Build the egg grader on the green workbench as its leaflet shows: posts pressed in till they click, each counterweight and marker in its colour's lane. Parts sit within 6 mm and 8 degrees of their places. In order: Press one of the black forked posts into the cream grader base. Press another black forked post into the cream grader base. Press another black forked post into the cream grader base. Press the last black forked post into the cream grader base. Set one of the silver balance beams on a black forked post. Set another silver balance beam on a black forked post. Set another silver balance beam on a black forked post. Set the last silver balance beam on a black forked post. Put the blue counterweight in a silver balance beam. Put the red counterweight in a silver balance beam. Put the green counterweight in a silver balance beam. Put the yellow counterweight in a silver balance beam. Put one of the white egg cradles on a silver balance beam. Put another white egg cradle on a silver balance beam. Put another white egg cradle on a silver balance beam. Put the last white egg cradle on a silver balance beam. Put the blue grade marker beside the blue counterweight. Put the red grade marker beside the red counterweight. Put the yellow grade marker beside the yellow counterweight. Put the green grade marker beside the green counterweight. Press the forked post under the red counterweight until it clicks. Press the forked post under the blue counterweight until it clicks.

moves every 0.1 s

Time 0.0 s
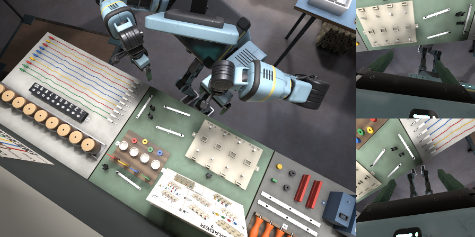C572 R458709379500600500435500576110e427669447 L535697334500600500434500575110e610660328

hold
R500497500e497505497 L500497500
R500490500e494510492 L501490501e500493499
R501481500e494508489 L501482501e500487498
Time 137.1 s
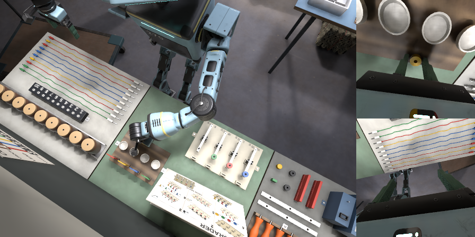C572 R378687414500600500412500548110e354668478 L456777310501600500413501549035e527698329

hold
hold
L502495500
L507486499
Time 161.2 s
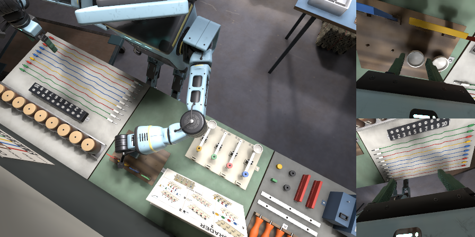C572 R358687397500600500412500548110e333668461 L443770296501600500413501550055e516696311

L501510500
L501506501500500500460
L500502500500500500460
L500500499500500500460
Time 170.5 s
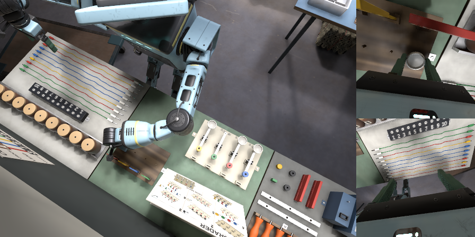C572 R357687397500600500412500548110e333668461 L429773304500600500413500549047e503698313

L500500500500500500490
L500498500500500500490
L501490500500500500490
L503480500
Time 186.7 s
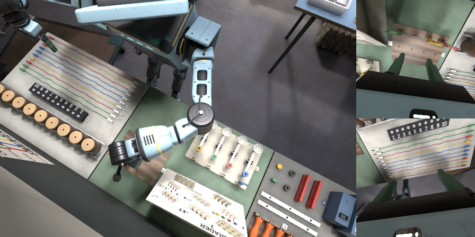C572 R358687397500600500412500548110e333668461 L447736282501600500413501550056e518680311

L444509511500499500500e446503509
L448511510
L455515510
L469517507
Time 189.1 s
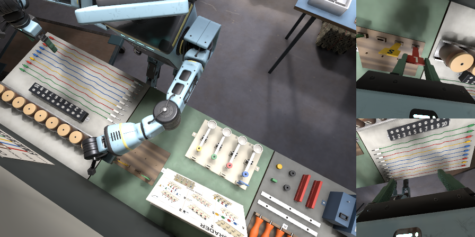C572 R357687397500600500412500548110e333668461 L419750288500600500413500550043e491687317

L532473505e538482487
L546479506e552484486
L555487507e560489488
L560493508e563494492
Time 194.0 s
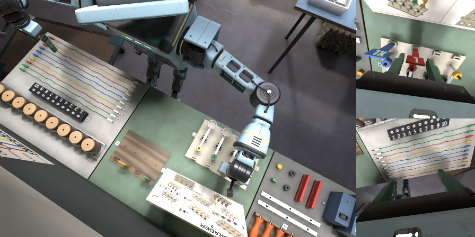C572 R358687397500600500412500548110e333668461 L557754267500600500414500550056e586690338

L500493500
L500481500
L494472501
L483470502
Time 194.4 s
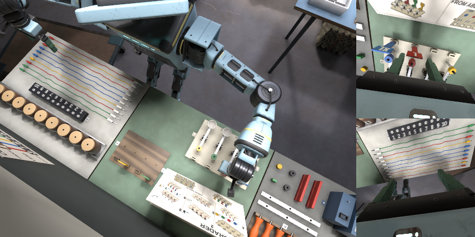C572 R358687397500600500412500548110e333668461 L555745267500600500413500550056e587689338

L468473503
L454478504
L444484506e481492481
L440489506501500500500
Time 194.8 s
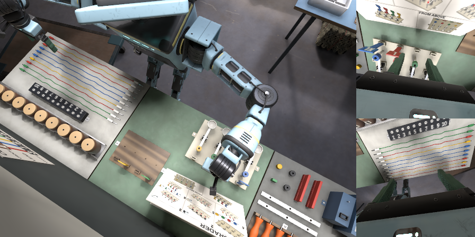C572 R358687397500600500412500548110e333668461 L535736269501600500413501550056e581687333

L439492506
L440496506
L440497506
L439498507e465494479
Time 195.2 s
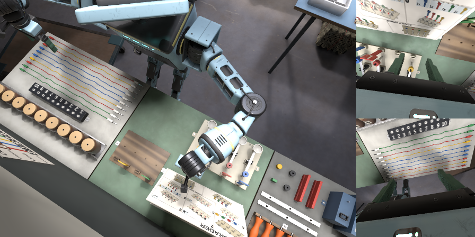C572 R358687397500600500412500548110e333668461 L508734272501600500413501550056e569685323

L438499507e462494480
L439499506e460495482
L440500506e456497483
L440501506e455499486
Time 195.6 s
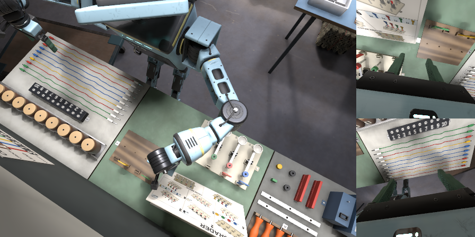C572 R358687397500600500412500548110e333668461 L482734275501600500413501550056e550682315

L440503506e451499488
L439504506e448499491
L439505506e448500495
L440508507e446503498
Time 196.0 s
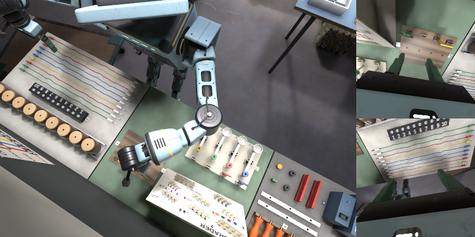C572 R357687397500600500412500548110e333668461 L456736277501600500413501550056e528682311

L443510506e447505502
L448514505e449507505
L460517504
L475519503
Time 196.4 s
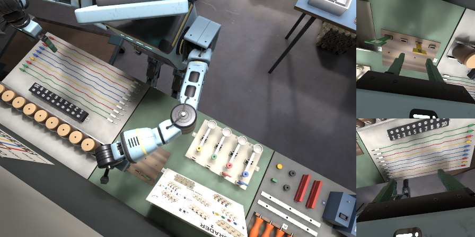C572 R357687397500600500412500548110e333668461 L435743280501600500413501550056e506685312

L488515501
hold
hold
L500500500
hold
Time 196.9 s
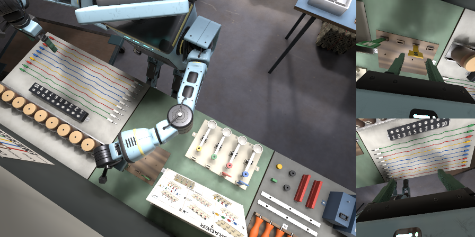C572 R358687397500600500412500548110e333668461 L434745280501600500413501550056e503687313

L500506500
L501514499500499500500
L501519499
L500517500
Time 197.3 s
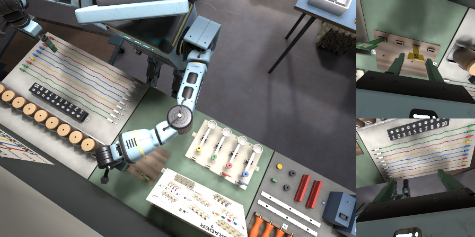C572 R358687397500600500412500548110e333668461 L434750280501600500413501549056e503690313

L500513500
L500508500
L500503500
hold
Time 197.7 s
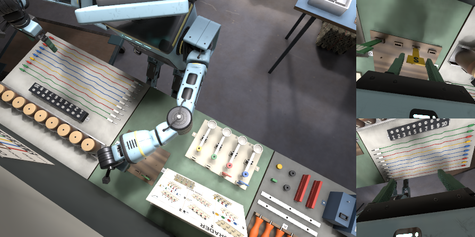C572 R358687397500600500412500548110e333668461 L434754280501600500413501549056e503692313

L500500500500500500460
L500500500500500500460
L500500500500500500460
L500500500500500500490
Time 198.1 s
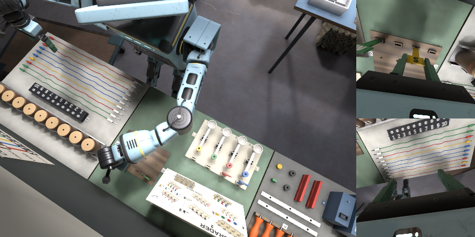C572 R358687397500600500412500548110e333668461 L434754280501600500413501549043e503692313

L500494500500500500490
L500483500500500500490
L508476501
L522476504e526484494
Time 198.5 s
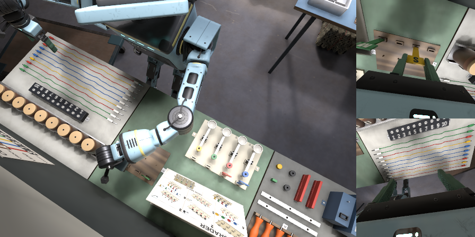C572 R357687397500600500412500548110e333668461 L435748280501600500413501549043e505689313

L538481506e544486493
L551486508501500500500e557491495
L558491509e561494498
L559495510
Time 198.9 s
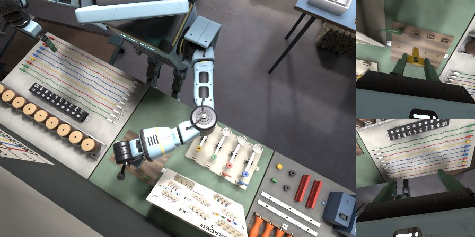C572 R358687397500600500412501548110e333668461 L455742283500600500413501549043e527685310

L560498510
L560498510
L560500510
L561501510e556500521
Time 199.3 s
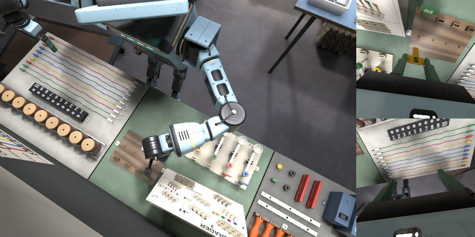C572 R358687397500600500412501548110e333668461 L481741287500600500413500549043e553685315

L560503510
L560504510
L556506509
L550508508
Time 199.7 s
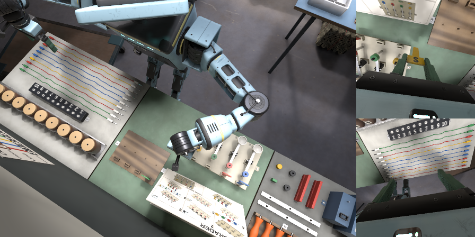C572 R358687397500600500412501548110e333668461 L506742291500600500413500549043e575687327

L538511506
L522514503
L510512501
L503507501
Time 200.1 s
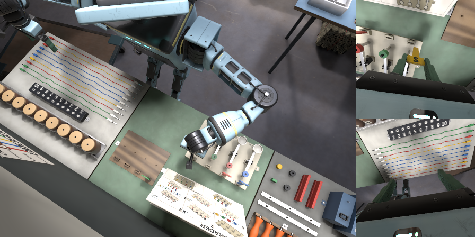C572 R358687397500600500412500548110e333668461 L517747293501600501413500549043e583689334

hold
L500500500
hold
L502500496
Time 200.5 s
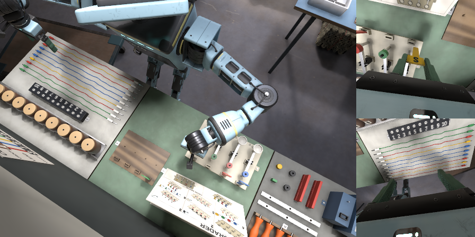C572 R358687397500600500412500548110e333668461 L518748293501600501413500549043e583689334

L506500491500500499500
L508501489
L507502490
L504503493499500500500
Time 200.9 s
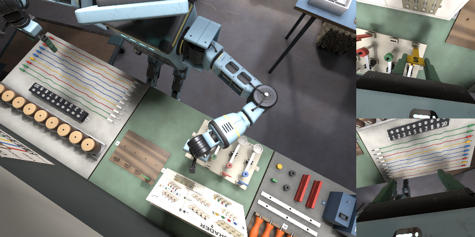C572 R358687397500600500412500548110e333668461 L521749289501600501413501549043e583689334

L501503496
L499503497
L497503496
L497505497
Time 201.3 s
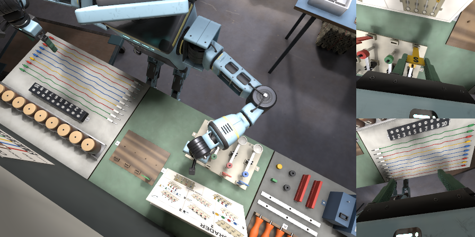C572 R358687397500600500412500548110e333668461 L520750288502600501413501549043e582690333

L500507500
L501508502
L501508502
L500506500
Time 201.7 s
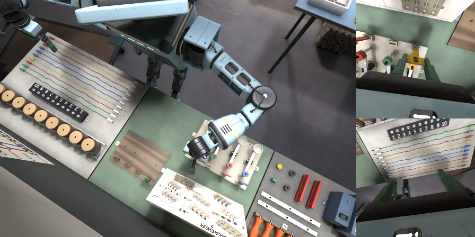C572 R358687397500600500412500548110e333668461 L521753288501600500413501549043e582690333

hold
hold
hold
L500501500500500500513
hold
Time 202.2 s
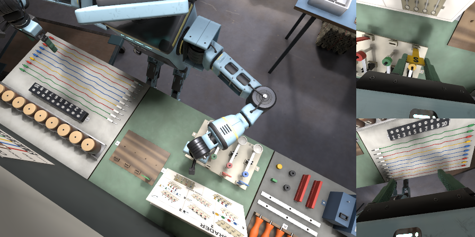C572 R358687397500600500412500548110e333668461 L520753288501600500413501549045e582690333

hold
hold
L500494500
L500483500
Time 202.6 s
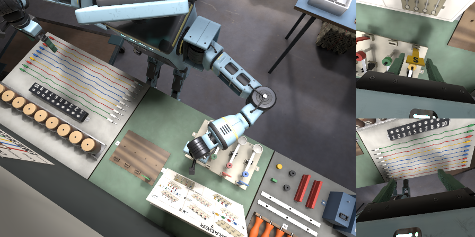C572 R358687397500600500412500548110e333668461 L521753288502600500413501549056e582690333

L497470499e499490499
L493459497499500501500
L484456493498500501500
L474463489497500502500
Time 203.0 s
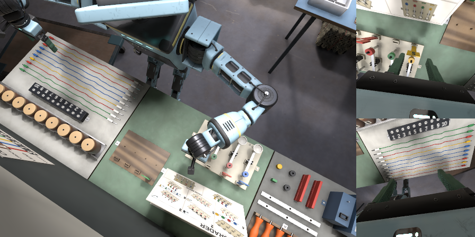C572 R358687397500600500412500548110e333668461 L517737287500600498413501549056e580686332

L463471484495500503500
L455478480493500504500
L449486478492500505500e468492479
L446493477492500505500e464493479
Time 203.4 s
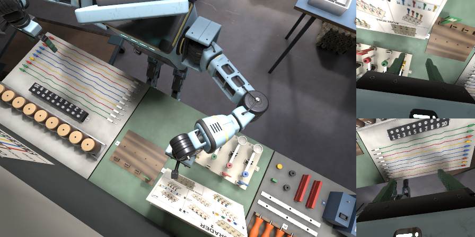C572 R358687397500600500412500548110e333668461 L501727280496599490413501549056e568682323

L447499476492500505500e463495481
L447504476492501505500e462497483
L449510477491501505500
L453519479492500504500
